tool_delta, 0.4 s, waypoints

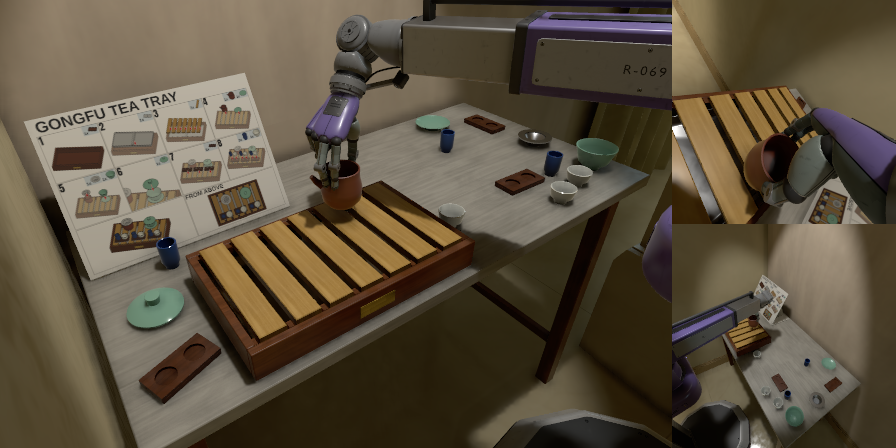R -5 415 746, 1 100 0, -50 1 -87, 63, tips 15 7 122, 24 85 123, 6 85 123, -8 28 65, -17 31 57. Base. Camera 575, -2 58 82, 100 3 0

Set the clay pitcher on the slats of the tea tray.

R460599499499500473485t501524497i499489500m500491499r500500498l500500501
